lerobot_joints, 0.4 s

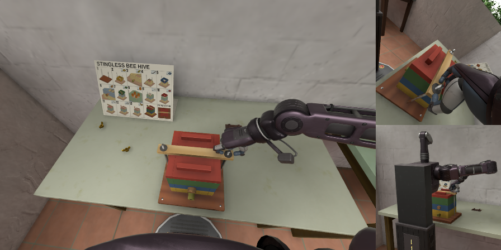R joints 104 63 -115 134 102 -43 -28, 335 -104 230, 0 0 -100, 2 100 0, 18, tips 14 18 90, 14 60 91, 5 38 53, -8 36 47, -18 35 43. Torso joints 751. Base. Camera 125 3 644, 60 5 -80, 8 -100 0
{"j1.pos": 104.5, "j2.pos": 63.2, "j3.pos": -115.3, "j4.pos": 134.0, "j5.pos": 102.4, "j6.pos": -42.6, "j7.pos": -27.6, "grip.pos": 22, "thumb_x.pos": 13.8, "thumb_y.pos": 18.5, "thumb_z.pos": 90.2, "index_x.pos": 14.0, "index_y.pos": 60.3, "index_z.pos": 91.3, "middle_x.pos": 5.4, "middle_y.pos": 37.7, "middle_z.pos": 52.9, "ring_x.pos": -8.5, "ring_y.pos": 36.0, "ring_z.pos": 47.1, "little_x.pos": -18.3, "little_y.pos": 35.5, "little_z.pos": 42.8, "t1.pos": 750.8, "forward.pos": 0.0, "left.pos": 0.0, "turn_left.pos": 0.0}

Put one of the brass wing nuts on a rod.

{"j1.pos": 110.6, "j2.pos": 63.9, "j3.pos": -112.9, "j4.pos": 134.5, "j5.pos": 109.6, "j6.pos": -46.9, "j7.pos": -27.7, "grip.pos": 23, "thumb_x.pos": 13.6, "thumb_y.pos": 18.5, "thumb_z.pos": 90.2, "index_x.pos": 13.8, "index_y.pos": 60.8, "index_z.pos": 91.5, "middle_x.pos": 5.4, "middle_y.pos": 36.0, "middle_z.pos": 59.7, "ring_x.pos": -8.4, "ring_y.pos": 34.4, "ring_z.pos": 51.6, "little_x.pos": -17.9, "little_y.pos": 33.2, "little_z.pos": 46.4, "t1.pos": 750.9, "forward.pos": 0.0, "left.pos": 0.2, "turn_left.pos": 0.0}
